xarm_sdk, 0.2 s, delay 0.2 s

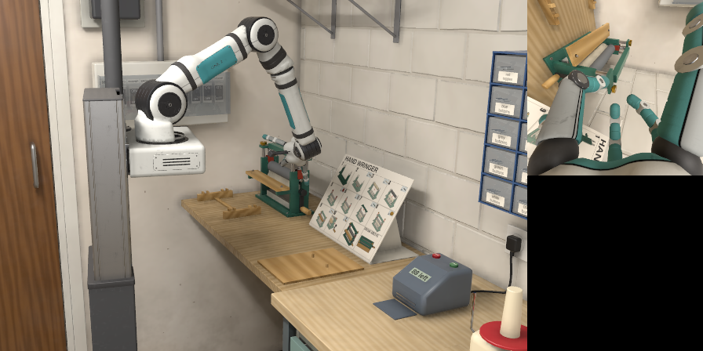R 564 384 1123, 9 95 -29, 77 11 62, 40, tips 0 -28 147, 112 -37 129, 16 23 146, -17 22 146, -113 -37 129. Base. Camera -98 -1714 1598, 25 94 -25, 97 -25 1
arm.set_servo_cartesian([564.2, 384.5, 1122.6, 114.6, -46.8, 156.0])
arm.set_gripper_position(215)
arm.move_thumb(0.0, -28.2, 146.8)
arm.move_index(112.4, -36.7, 128.9)
arm.move_middle(16.4, 22.9, 146.3)
arm.move_ring(-16.5, 22.3, 146.2)
arm.move_little(-112.8, -36.9, 129.2)
base.move(0.0, 0.0, 0.0)

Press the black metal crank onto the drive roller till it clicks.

finish()
